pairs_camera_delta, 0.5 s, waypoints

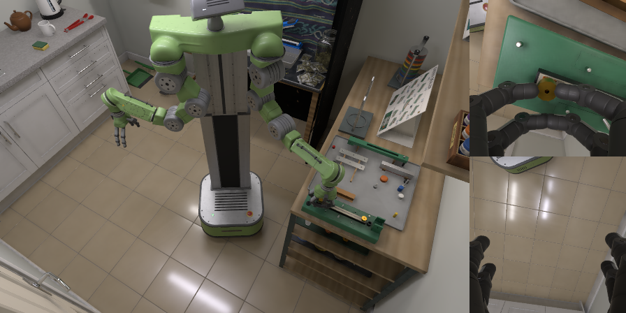R -565 -118 1641, 4 62 79, -29 76 -58, 126, tips 18 -74 147, 18 74 147, -18 74 147, -18 -74 147. L 396 218 1422, 3 62 79, 98 13 -14, 14, tips 19 14 131, 18 -17 130, -18 -5 130, -18 5 130. Base. Camera 1341, -4 -62 -79

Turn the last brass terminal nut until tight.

R: position x=+0 y=+0 z=+0 rotation rx=+0.0 ry=+0.0 rz=+0.0 ring ring_x=+0 ring_y=+0 ring_z=+0 | L: position x=-4 y=-1 z=+1 rotation rx=+0.3 ry=+6.8 rz=+8.5 grip=-14 thumb thumb_x=+0 thumb_y=-27 thumb_z=-24 index index_x=+0 index_y=+39 index_z=-37 middle middle_x=+0 middle_y=+36 middle_z=-40 ring ring_x=+0 ring_y=-36 ring_z=-39 | base forward=+0 left=+0 turn_left=+0.0
